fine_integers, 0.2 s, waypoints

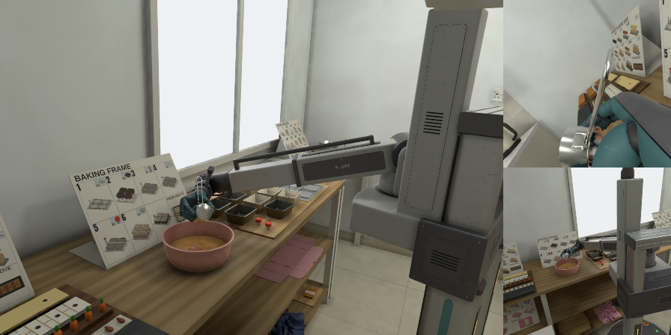R 461 500 163, -95 26 -16, 26 97 0, 45, tips 16 15 122, 24 77 123, 7 75 123, -8 29 65, -17 31 56. Base. Camera -307 1134 570, 65 -72 -25, -74 -68 4
46052,50013,16253,-2265,-17229,-1975,4541,1591,1528,12195,2350,7664,12287,682,7472,12349,-830,2852,6468,-1698,3112,5640,0,0,0

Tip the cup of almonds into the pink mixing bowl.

45634,50172,16253,-2499,-18913,-1795,3092,1664,3461,11780,2262,6831,12198,632,6175,11991,-850,2865,6276,-1638,3072,5788,-44,72,0
